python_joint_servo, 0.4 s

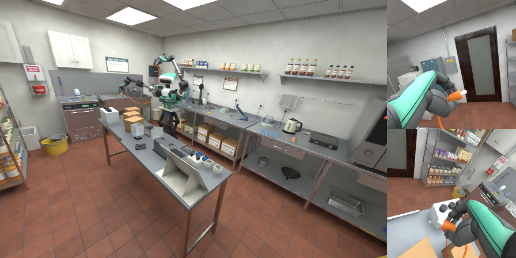R joints 122 60 -101 98 -110 99 -87, 518 -347 1309, 12 8 -99, 52 -86 0, 16, tips 15 30 124, 24 61 125, 6 61 125, -10 43 56, -22 41 51. L joints 139 45 -62 84 -101 93 -121, 405 197 1701, 55 -37 -75, -83 -25 -49, 16, tips 15 -31 124, 24 -61 125, 7 -62 125, -10 -43 56, -22 -42 51. Torso joints 402. Base. Camera 1564 1535 1679, -77 -50 -38, -57 81 9
right.servo_j([2.129, 1.039, -1.760, 1.712, -1.923, 1.733, -1.520])
right.gripper.move(0.016)
right.move_thumb(0.015, 0.030, 0.124)
right.move_index(0.024, 0.061, 0.125)
right.move_middle(0.006, 0.061, 0.125)
right.move_ring(-0.010, 0.043, 0.056)
right.move_little(-0.022, 0.041, 0.051)
left.servo_j([2.419, 0.791, -1.090, 1.458, -1.763, 1.617, -2.117])
left.gripper.move(0.016)
left.move_thumb(0.015, -0.031, 0.124)
left.move_index(0.024, -0.061, 0.125)
left.move_middle(0.007, -0.062, 0.125)
left.move_ring(-0.010, -0.043, 0.056)
left.move_little(-0.022, -0.042, 0.051)
torso.move(0.402)
base.move(0.000, 0.000, 0.000)

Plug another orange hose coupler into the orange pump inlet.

right.servo_j([2.083, 1.052, -1.658, 1.722, -1.954, 1.780, -1.537])
right.gripper.move(0.001)
right.move_thumb(0.017, 0.057, 0.113)
right.move_index(0.021, 0.046, 0.119)
right.move_middle(0.005, 0.048, 0.119)
right.move_little(-0.021, 0.041, 0.052)
left.servo_j([2.433, 0.761, -1.051, 1.423, -1.778, 1.656, -2.133])
left.gripper.move(0.001)
left.move_thumb(0.019, -0.059, 0.113)
left.move_index(0.022, -0.048, 0.121)
left.move_middle(0.005, -0.050, 0.119)
left.move_ring(-0.011, -0.043, 0.056)
left.move_little(-0.021, -0.041, 0.051)
torso.move(0.357)
